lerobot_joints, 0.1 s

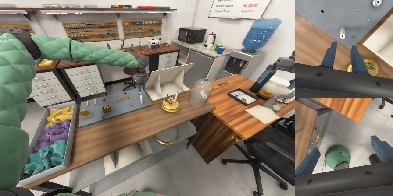R joints 99 85 -82 108 -85 105 -133, 617 -623 322, 1 0 -100, -40 -91 0, 110. L joints 107 35 -113 107 -81 73 -60, 741 87 159, 0 0 -100, 79 -61 0, 30. Torso joints 685. Base. Head 4 41. Camera 145 3 602, 75 5 -66, 7 -100 0
{"right_j1.pos": 98.5, "right_j2.pos": 85.2, "right_j3.pos": -82.2, "right_j4.pos": 108.0, "right_j5.pos": -84.6, "right_j6.pos": 104.6, "right_j7.pos": -132.7, "right_grip.pos": 100, "left_j1.pos": 107.0, "left_j2.pos": 34.8, "left_j3.pos": -113.0, "left_j4.pos": 107.1, "left_j5.pos": -80.7, "left_j6.pos": 73.3, "left_j7.pos": -59.6, "left_grip.pos": 28, "t1.pos": 685.0, "forward.pos": 0.0, "left.pos": 0.0, "turn_left.pos": 0.0, "pan.pos": 3.9, "tilt.pos": 41.0}

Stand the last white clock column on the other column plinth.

{"right_j1.pos": 98.5, "right_j2.pos": 85.3, "right_j3.pos": -82.2, "right_j4.pos": 108.0, "right_j5.pos": -84.7, "right_j6.pos": 104.5, "right_j7.pos": -132.8, "right_grip.pos": 100, "left_j1.pos": 105.2, "left_j2.pos": 35.1, "left_j3.pos": -114.2, "left_j4.pos": 107.2, "left_j5.pos": -82.8, "left_j6.pos": 71.5, "left_j7.pos": -60.5, "left_grip.pos": 28, "t1.pos": 685.8, "forward.pos": 0.0, "left.pos": 0.0, "turn_left.pos": 0.0, "pan.pos": 3.9, "tilt.pos": 41.0}
